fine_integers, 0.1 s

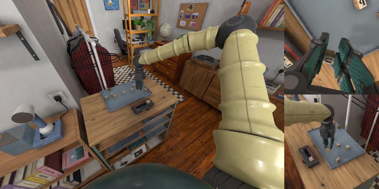R 798 -180 108, 7 -2 -100, 88 -47 7, 21. Camera 132 -22 612, 73 -20 -66, -26 -97 0
79757,-17995,10767,26457,15831,760,2072

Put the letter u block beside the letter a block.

73010,-17777,10637,23068,20512,1008,0
